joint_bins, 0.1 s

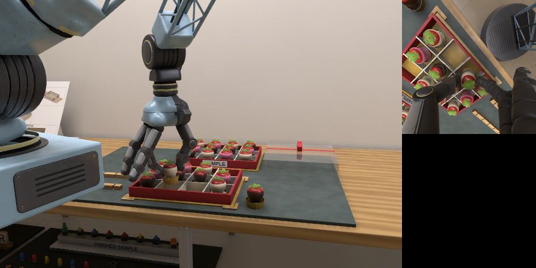R joints 66 51 77 141 -72 53 -90, 464 -21 93, 1 -1 -100, -90 43 -1, 31, tips 0 -29 176, 30 108 170, 0 25 178, -30 103 172. Torso joints 548. Camera -206 -567 353, 81 54 -21, 55 -83 -2

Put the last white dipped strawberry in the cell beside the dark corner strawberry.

125 129 124 129 124 127 132 28 128 128 128 128 128 128 128 128 128 128 128 128 127
